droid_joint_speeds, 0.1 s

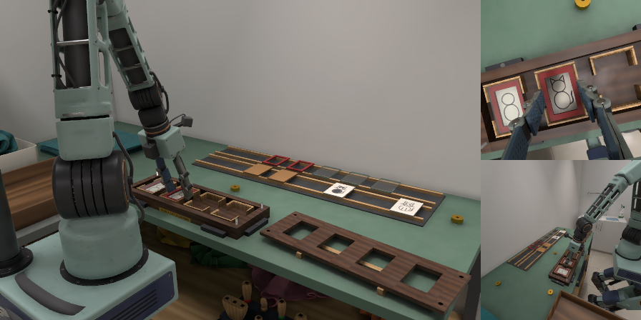R joints -48 13 -16 132 -13 22 45, 391 190 43, 28 0 -96, 0 -100 0, 55. Torso joints 258. Base. Camera -336 -601 512, 73 58 -35, 61 -79 -3

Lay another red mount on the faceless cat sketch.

[-0.01, -0.01, -0.01, 0.01, 0.00, 0.00, 0.01, 0.49, 0.000, 0.000, 0.000, 0.00]
